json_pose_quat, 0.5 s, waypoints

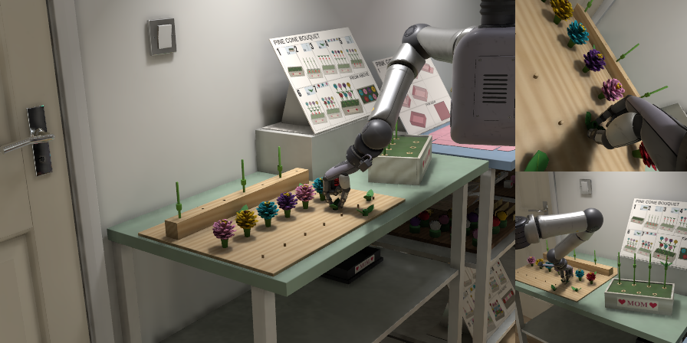R 409 -157 783, 0 0 -100, 100 -7 0, 2, tips 12 30 104, 13 52 105, 6 36 62, -8 34 55. Base. Camera -15 1337 1311, 37 -89 -27, -93 -38 -5
{"arm": {"position": [0.409, -0.157, 0.783], "rotation": [0.003, 0.731, 0.683, 0.001], "gripper": 0.002, "thumb": [0.012, 0.030, 0.104], "index": [0.013, 0.052, 0.105], "middle": [0.006, 0.036, 0.062], "ring": [-0.008, 0.034, 0.055]}, "base": [0.000, 0.000, 0.000]}

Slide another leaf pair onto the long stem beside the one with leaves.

{"arm": {"gripper": 0.000, "thumb": [0.013, 0.038, 0.102], "index": [0.014, 0.044, 0.103], "middle": [0.006, 0.036, 0.060], "ring": [-0.008, 0.034, 0.052]}}
